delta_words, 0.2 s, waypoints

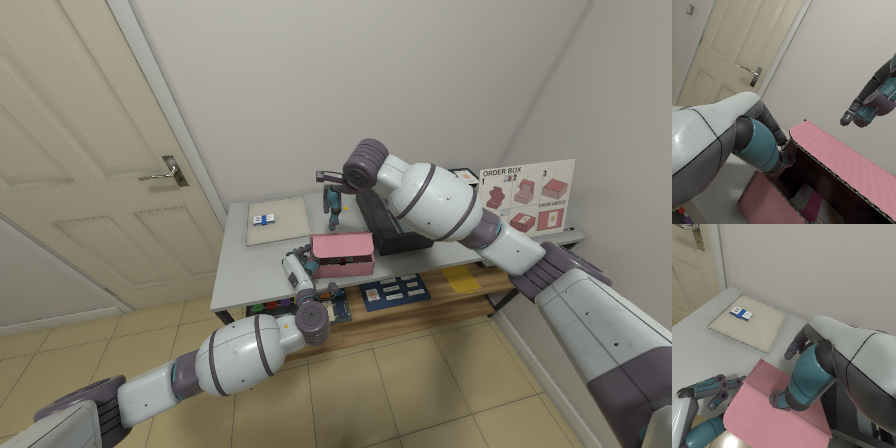R -20 477 516, -18 97 -16, -22 11 97, 43, tips 21 14 153, 21 102 155, 9 55 93. L -85 589 471, 28 34 90, 87 31 -39, 1, tips 24 -40 154, 25 -67 156, 9 -55 86. Base. Head 0 45. Camera 699, 0 70 71, 100 0 0

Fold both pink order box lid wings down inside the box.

R away 1 tipleft 1 open 7t500496500i500504500m500500499 L down 1 tipaway 0 open 23t498513499i497476497m500500505 B500500500
